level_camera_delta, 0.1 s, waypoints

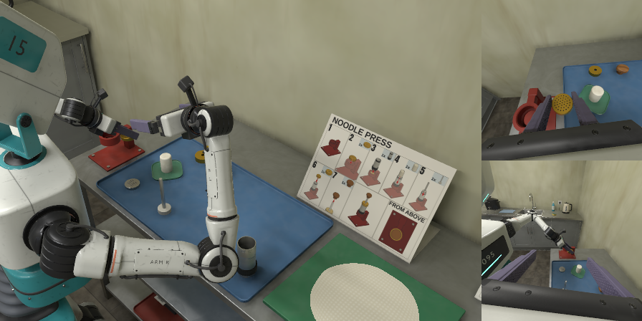R -203 636 1027, -58 40 71, 79 6 61, 128. L -391 936 1405, 45 69 56, 78 -1 -62, 50. Base. Camera 1880, 0 60 80, 100 0 0

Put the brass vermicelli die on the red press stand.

R499500500500500500500 L440486541500494502490 B500500500
